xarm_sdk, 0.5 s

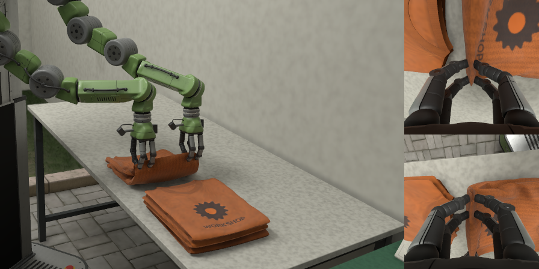R 551 -6 101, 11 -9 -99, -79 60 -15, 5, tips 18 -9 147, 18 12 146, -18 11 146, -18 -11 146. L 668 144 101, 12 -9 -99, -78 61 -15, 3, tips 18 7 146, 18 -11 146, -18 -8 146, -18 11 146. Base. Camera 1247 -1378 775, -32 89 -34, 93 36 8
right.set_servo_cartesian([550.9, -6.4, 100.9, -171.5, -0.3, -127.3])
right.set_gripper_position(31)
right.move_thumb(17.9, -8.6, 146.9)
right.move_index(18.4, 12.1, 145.6)
right.move_middle(-18.4, 10.7, 146.3)
right.move_ring(-18.4, -10.6, 146.0)
left.set_servo_cartesian([667.5, 144.3, 101.1, -171.5, -0.1, -127.8])
left.set_gripper_position(19)
left.move_thumb(18.3, 7.3, 145.8)
left.move_index(18.4, -11.4, 146.3)
left.move_middle(-18.4, -7.6, 146.4)
left.move_ring(-18.4, 10.9, 145.9)
base.move(0.0, 0.0, 0.0)

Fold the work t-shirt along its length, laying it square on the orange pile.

right.set_servo_cartesian([557.2, -11.7, 93.1, -171.8, 0.0, -127.8])
right.set_gripper_position(0)
right.move_thumb(18.1, 18.8, 130.4)
right.move_index(18.4, -22.5, 124.7)
right.move_middle(-18.4, -24.9, 123.8)
right.move_ring(-18.4, 24.5, 123.2)
left.set_servo_cartesian([675.3, 137.8, 94.2, -171.6, 0.1, -127.9])
left.set_gripper_position(0)
left.move_thumb(18.3, -16.5, 131.8)
left.move_index(18.4, 24.0, 124.1)
left.move_middle(-18.4, 28.1, 122.6)
left.move_ring(-18.4, -23.6, 124.2)
base.move(0.1, 0.0, 0.0)
